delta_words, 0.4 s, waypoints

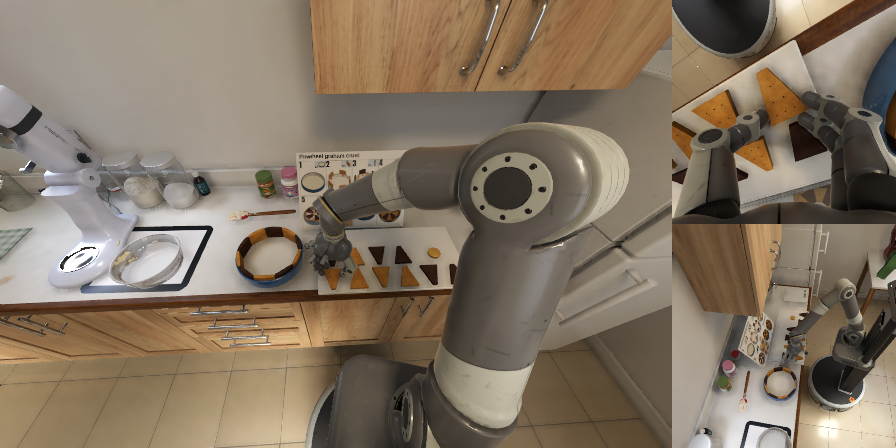R -6 659 409, 0 100 0, -89 0 46, 39, tips 0 -33 176, 30 31 178, 0 30 178, -30 125 157. Base. Head 11 47. Camera 695, 0 73 68, 100 0 0

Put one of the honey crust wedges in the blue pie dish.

R right 3 near 20 tipaway 0 close 16t500503499i500498500m500499500r500494505 B500500501 E495498
